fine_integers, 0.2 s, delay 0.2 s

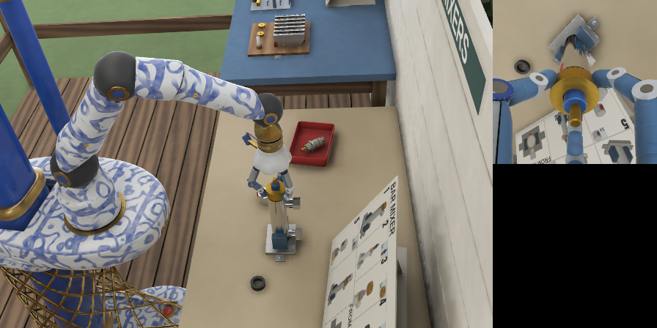R 514 118 201, 1 0 -100, 90 43 1, 43, tips 0 -29 146, 25 15 146, -26 15 146. Base. Camera 800 -828 1227, -26 68 -68, 96 25 -11
51420,11832,20059,16779,26433,73,4281,0,-2944,14594,2469,1454,14596,-2596,1531,14633,0,0,0

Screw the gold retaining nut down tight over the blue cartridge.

51389,11784,20226,26800,16165,186,2784,0,-767,13618,-139,-36,13197,95,-271,13136,12,10,0
